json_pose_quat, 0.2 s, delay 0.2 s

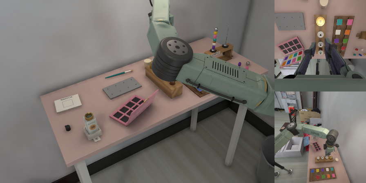R 768 59 189, 4 -1 -100, -5 -100 1, 27. Base. Camera -5 620 728, 68 -38 -63, -53 -85 -7
{"arm": {"position": [0.768, 0.059, 0.189], "rotation": [0.006, 0.999, -0.025, 0.019], "gripper": 0.027}, "base": [0.000, 0.000, 0.000]}

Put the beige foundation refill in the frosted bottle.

{"arm": {"position": [0.783, 0.058, 0.142], "rotation": [-0.003, 1.000, -0.015, 0.000]}}
